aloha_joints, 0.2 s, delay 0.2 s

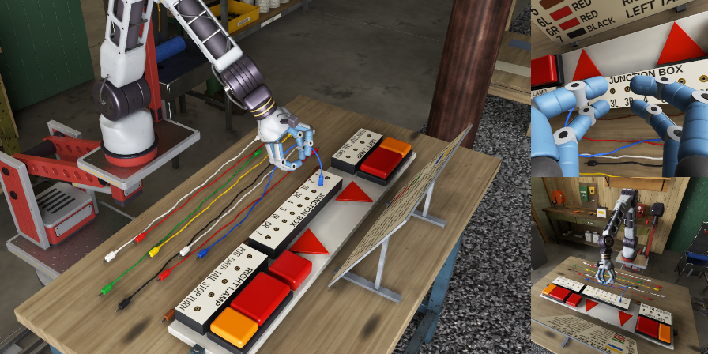R joints 6 15 111 36 29 67, 902 7 1037, 51 23 -83, -10 -94 -33, 19, tips 18 -18 131, 18 18 131, -18 20 146, -18 -20 147. Torso joints 353. Base. Camera 1449 -960 1807, -45 67 -60, 83 56 1
[0.109, 0.259, 1.936, 0.629, 0.509, 1.168, 0.15, 0.018, -0.018, 0.131, 0.018, 0.018, 0.131, -0.018, 0.020, 0.146, -0.018, -0.020, 0.147, 0.353, 0.000, 0.000, 0.000]

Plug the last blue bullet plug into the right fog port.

[0.138, 0.137, 2.216, 0.800, 0.009, 1.281, 0.15, 0.018, -0.018, 0.131, 0.018, 0.018, 0.131, -0.018, 0.020, 0.146, -0.018, -0.020, 0.147, 0.353, 0.000, 0.000, 0.000]
